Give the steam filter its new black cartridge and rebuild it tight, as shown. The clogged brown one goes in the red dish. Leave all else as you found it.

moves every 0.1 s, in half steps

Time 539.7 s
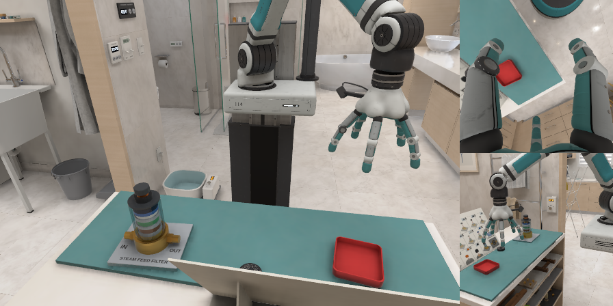C527 R579576400500600500598500479158t500410647i585472647m553573647r447573647l415472647e541467483

B519501502
B516501501
B513501501
B510501501
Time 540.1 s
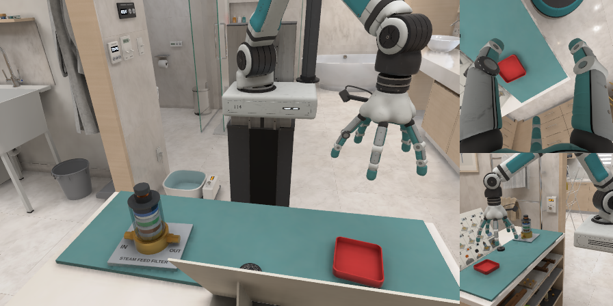C527 R579576393500600500598500479158t500410647i585472647m553573647r447573647l415472647e540467476

B506500500
hold
hold
hold
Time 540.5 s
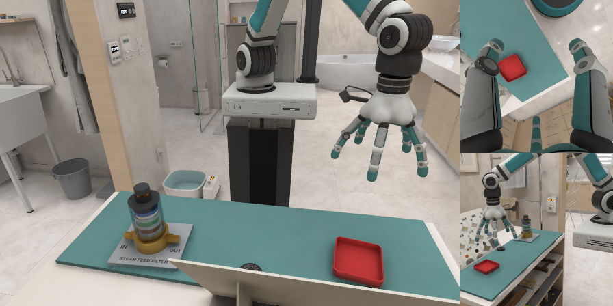C527 R579576392500600500598500479158t500410647i585472647m553573647r447573647l415472647e539467474

hold
hold
hold
hold
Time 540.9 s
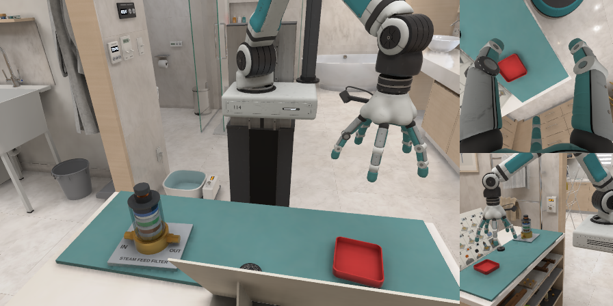C527 R579576392500600500598500479158t500410647i585472647m553573647r447573647l415472647e539467474

R476494502500502500500t500501500i499500500l501500500
R451492500500506500500t500504500i496501500m498497500r502497500l504501500
R422488498498520499500t500507500i493502500m496494500r504494500l507502500
R402484495498534499500t500509500i491503500m494492500r506492500l509503500
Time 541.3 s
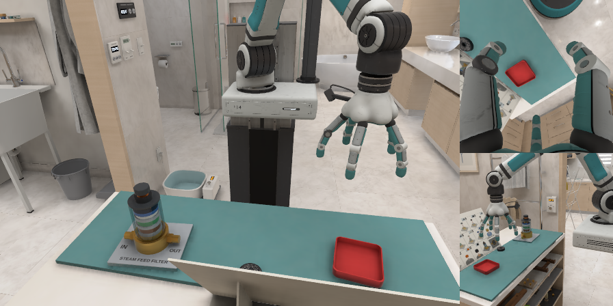C527 R566575391500600500595500468152t500416647i579474647m549568647r451568647l421474647e535465476

R394482494500546500500t500510500i491503500m494491500r506492500l509503500
R391484495500552500500t500508500i490503500m494491500r506491500l510503500
R391484495500554500500t500506500i490503500m494492500r506491500l510503500
R391484495501554503500t500505500i490504500m493491500r506491500l510504500
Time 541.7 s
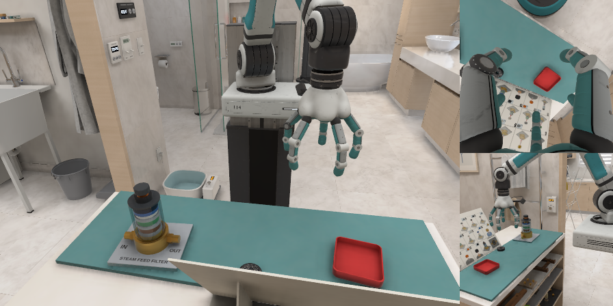C527 R542572389501600500575499434127t500426647i567478647m542557647r458557647l433478647e527462479

R392482493501554503500t500506500i490504500m493491500r507491500l510504500
R392482493499556502500t500507500i490504500m494491500r507491500l510504500
R391484495499556502500t500508500i490503500m494491500r507491500l510503500
R393484496500554500500t500508500i489503500m494491500r506491500l511503500
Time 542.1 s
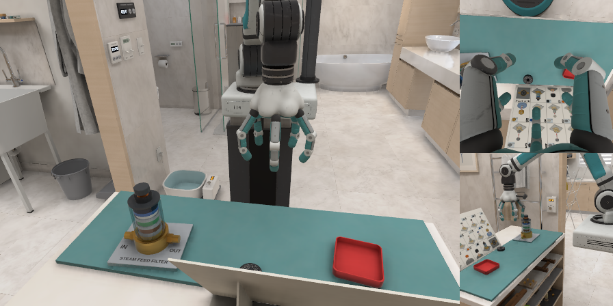C527 R518568387500600500540500408104t500435647i555482647m534546647r466546647l445482647e520461480

R391484495500554500500t500508500i489503500m493491500r506491500l511503500
R391484495499554502500t500509500i495501500m497496500r503496500l505501500
R391484495499554502500t500508500i495502500m497496500r503496500l505502500
R393484496499554502500t500509500
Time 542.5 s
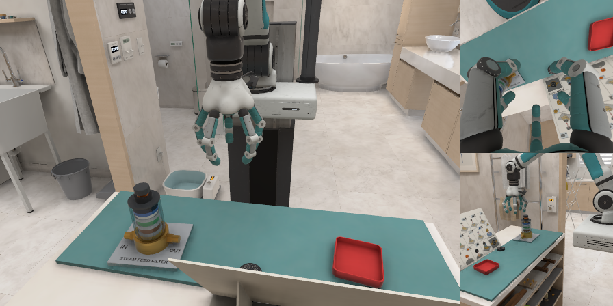C527 R494565386500600500499500400086t500446647i547485647m529540647r471540647l453484647e513462478

R391484495500554500500t500505500
R392484493500554500500t500502499
R391484495501554503500t500503500
R391484495499554502500
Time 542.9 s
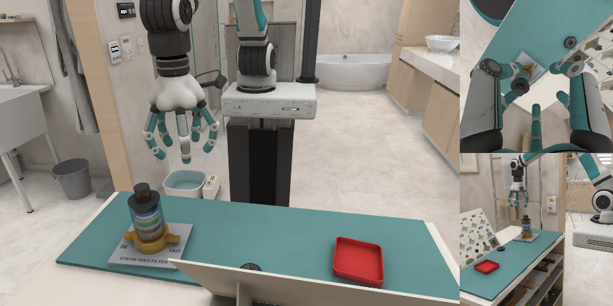C527 R473562384500600500463500407081t500450647i546485647m528539647r472539647l454485647e505465475

R394484494499548502500t500502500
R399484496500538500500
R420488497500524500500
R443490499499510502500
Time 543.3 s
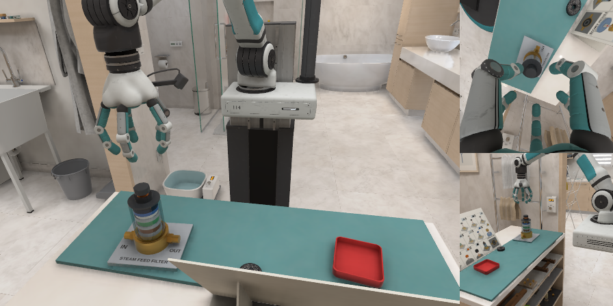C527 R450559382501600500437501423080t500452647i546485647m528539647r472539647l454485647e496470470

R472494501
hold
R501498503499500502500
hold
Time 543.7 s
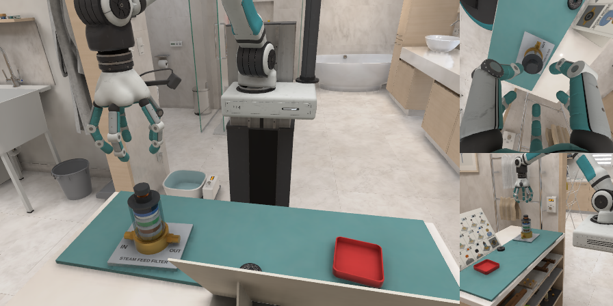C527 R447559382500600500436500423080t500452647i546485647m528539647r472539647l454485647e494471470

R499500502500506500500t500502500i497501500m498498500r502498500l503501500
R496510505500532500500t500505500i494502500m496495500r504495500l506502500
R493520508500560500500t500508500i491503500m495493500r506493500l509503500
R493524508500582500500t500510500i490503500m494491500r506491500l510503500
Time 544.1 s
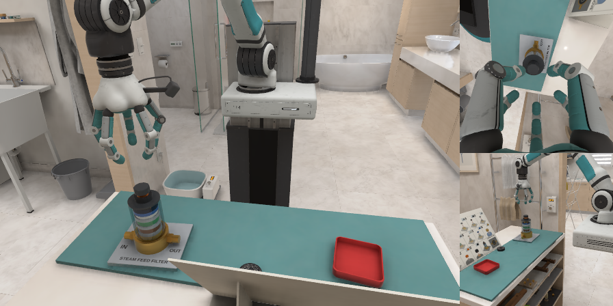C527 R446562383500600500415500448067t500458647i539488647m524533647r476533647l461487647e494472469

R495526509500596500500t500511500i489503500m493491500r507491500l511503500
R495526507500602500500t500505500i494502500m496495500r504495500l506502500
R497524508498602499500t500505500i495502499m497496499r503496499l505502499
R497524508499602502500t500504499i494502498m496495498r503495498l506502498
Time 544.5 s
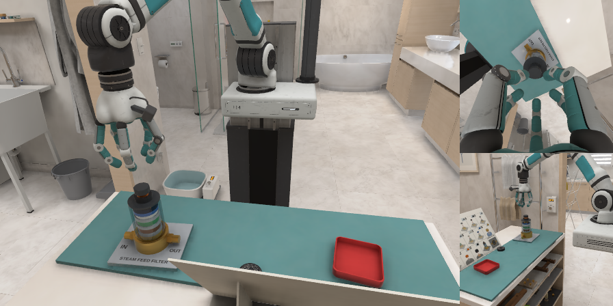C527 R446568384500600500403500523049t500467647i531490647m519526647r481526647l469490647e493472469

R495522507499602502500t500510496i486504494m491488494r508488494l514504494
R496524505500602500500t500501500i499500500m500499500r500499500l501500500
R496524505500602500500i504499502m502503502r498503502l496499502
R498524506500602500500
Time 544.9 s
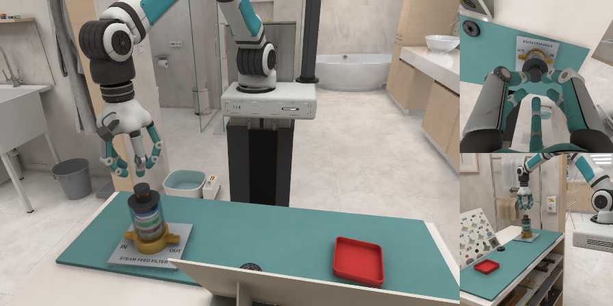C527 R445573385500600501439500580041t500470646i526491645m516522645r483522645l474491645e492474467

R498524506500600500500
R498526506499590502500
R499526504499574502500
R499516502498544499500
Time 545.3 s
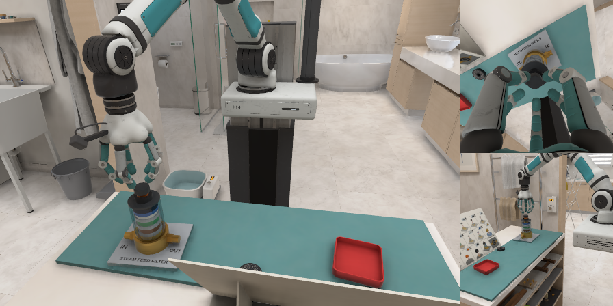C527 R444580385500600500507500600045t500469646i529491647m518525647r482525647l471491647e491475466

hold
hold
hold
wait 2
R501496504
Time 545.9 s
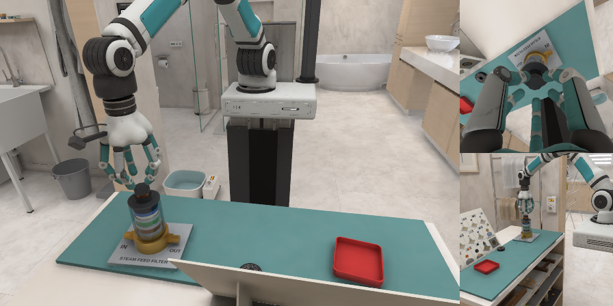C527 R444580385501600500509500600045t500469646i529491647m518525647r482525647l471491647e490475466

hold
hold
hold
R506516502
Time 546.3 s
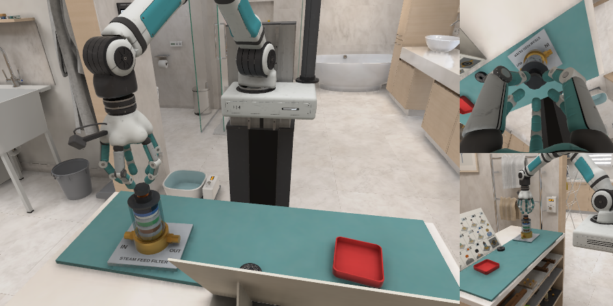C527 R444580385501600500509500600045t500469646i529491647m518525647r482525647l471491647e490475466

R510532501
R506532500
R501522503
R501510503
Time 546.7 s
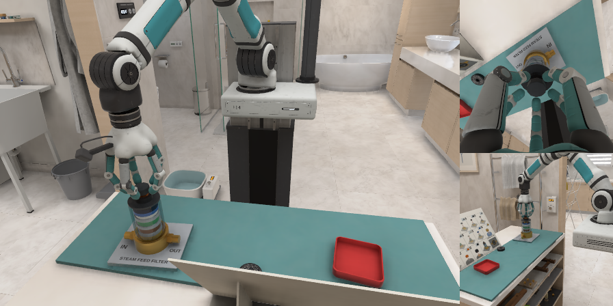C527 R446586385501600500509500600045t500469646i529491647m518525647r482525647l471491647e490477464

R501502503
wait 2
Rt500501500i498500500m499498500r501498500l502501500
Rt500505500i495501500m497495500r503496500l505502500
Rt500508500i495502500r503496500
